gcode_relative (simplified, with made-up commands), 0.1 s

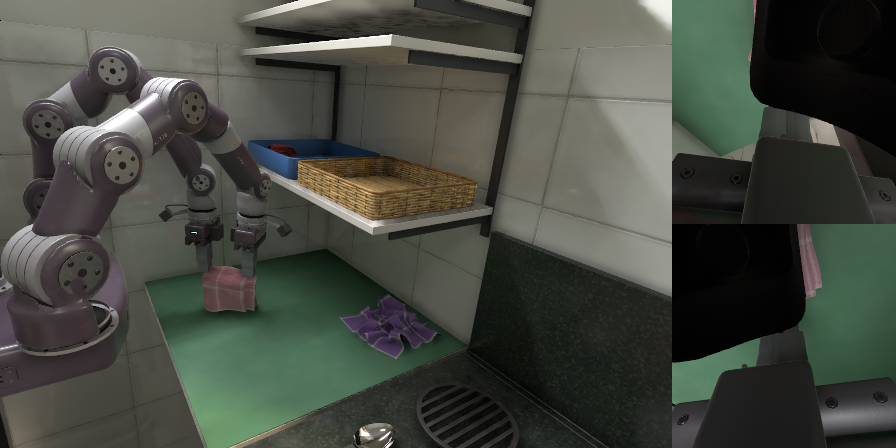R 428 31 965, -5 4 -100, 65 76 0, 2. L 340 104 965, -1 0 -100, -65 -76 1, 3. Base. Camera 100 -836 1415, 53 79 -33, 84 -54 6

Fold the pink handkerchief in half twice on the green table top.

T1 G91 G1 X0.0 Y0.0 Z0.0 A0.0 B0.0 C0.0 S1.0
T2 G91 G1 X0.0 Y0.0 Z0.0 A0.0 B0.0 C0.0 S6.0
